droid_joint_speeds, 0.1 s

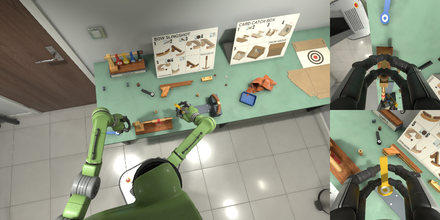R joints 72 -25 48 79 83 -113 27, 363 -483 986, 72 13 -69, 43 -86 28, 10, tips 18 -15 145, 18 11 146, -18 12 146, -18 -14 146. L joints -38 -5 59 53 59 -126 -111, 413 -142 1004, -7 -25 -97, 96 -29 0, 0, tips 19 6 146, 18 -7 146, -18 -8 146, -18 5 146. Torso joints 843. Base. Camera 120 -241 2052, 25 -14 -96, -47 -88 0

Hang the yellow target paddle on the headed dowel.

[0.49, -0.72, -0.01, 0.43, 0.00, 0.64, 0.50, 1.00, 0.000, 0.000, 0.000, 0.000, 0.000, 0.000, 0.000, 0.000, 0.000, 0.000, 0.000, 0.000, 0.01, -0.01, 0.01, 0.00, 0.00, 0.00, 0.02, 1.00, 0.000, 0.000, 0.000, 0.000, 0.000, 0.000, 0.000, 0.000, 0.000, 0.000, 0.000, 0.000, 0.000, 0.000, 0.000, 0.00]
